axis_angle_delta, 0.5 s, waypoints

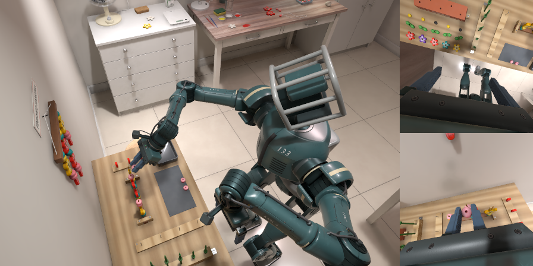R 612 -173 255, 71 -1 -71, -2 -100 -1, 22. L 416 206 369, 0 0 -100, 0 -100 0, 110. Base. Camera 633 484 1165, -27 -59 -76, -91 40 0

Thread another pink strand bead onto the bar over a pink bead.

right position: 2.2 -0.1 -0.4; gripper: 1.6
left position: 0.0 0.0 0.0
base: 0.0 0.0 0.0
